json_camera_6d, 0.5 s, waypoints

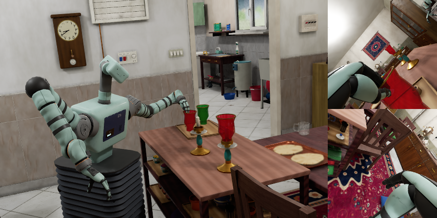R -252 331 1321, 1 96 28, 89 12 -45, 81, tips 13 -10 103, 18 89 104, 3 90 105. L 154 21 2282, 28 88 -38, -22 44 87, 0, tips 13 -36 104, 17 -45 105, 4 -45 106. Base. Camera 683, -9 -97 -23
{"right": {"position": [-0.252, 0.331, 1.321], "rotation": [0.463, -0.256, 0.849, 0.886, 0.120, -0.447], "gripper": 0.081, "thumb": [0.013, -0.010, 0.103], "index": [0.018, 0.089, 0.104], "middle": [0.003, 0.090, 0.105]}, "left": {"position": [0.154, 0.021, 2.282], "rotation": [-0.934, 0.161, -0.318, -0.220, 0.442, 0.870], "gripper": 0.000, "thumb": [0.013, -0.036, 0.104], "index": [0.017, -0.045, 0.105], "middle": [0.004, -0.045, 0.106]}, "base": [0.000, 0.000, 0.000]}

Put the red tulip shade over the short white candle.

{"right": {"position": [-0.253, 0.331, 1.321], "rotation": [0.456, -0.258, 0.852, 0.890, 0.107, -0.444], "gripper": 0.081, "thumb": [0.013, -0.010, 0.103], "index": [0.018, 0.089, 0.104], "middle": [0.003, 0.090, 0.105]}, "left": {"position": [0.151, -0.021, 2.271], "rotation": [-0.935, 0.162, -0.316, -0.218, 0.441, 0.871], "gripper": 0.000, "thumb": [0.020, -0.074, 0.077], "index": [0.016, -0.020, 0.090], "middle": [0.004, -0.029, 0.096]}, "base": [0.000, 0.000, 0.000]}
